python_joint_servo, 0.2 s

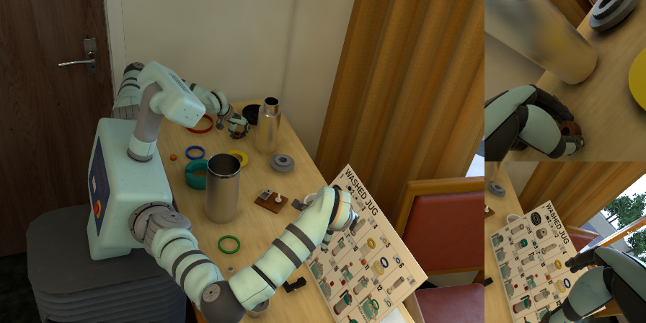R joints 86 107 -39 98 145 -96 24, 489 -386 347, 0 0 -100, 88 47 0, 81, tips 13 -10 103, 18 89 104, 3 90 105. L joints 26 87 -22 114 67 -61 61, 522 403 15, 2 8 -100, -100 0 -2, 24, tips 13 -20 104, 17 -54 104, 3 -60 105. Torso joints 136. Base. Camera -42 -1066 1290, 28 69 -67, 95 -31 7
right.servo_j([1.501, 1.862, -0.673, 1.707, 2.527, -1.672, 0.423])
right.gripper.move(0.081)
right.move_thumb(0.013, -0.010, 0.103)
right.move_index(0.018, 0.089, 0.104)
right.move_middle(0.003, 0.090, 0.105)
left.servo_j([0.449, 1.510, -0.388, 1.991, 1.174, -1.059, 1.067])
left.gripper.move(0.024)
left.move_thumb(0.013, -0.020, 0.104)
left.move_index(0.017, -0.054, 0.104)
left.move_middle(0.003, -0.060, 0.105)
torso.move(0.136)
base.move(0.000, 0.000, 0.000)

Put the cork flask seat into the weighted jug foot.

left.servo_j([0.453, 1.526, -0.381, 1.996, 1.194, -1.062, 1.066])
left.gripper.move(0.010)
left.move_thumb(0.014, -0.029, 0.102)
left.move_index(0.017, -0.051, 0.104)
left.move_middle(0.003, -0.052, 0.103)
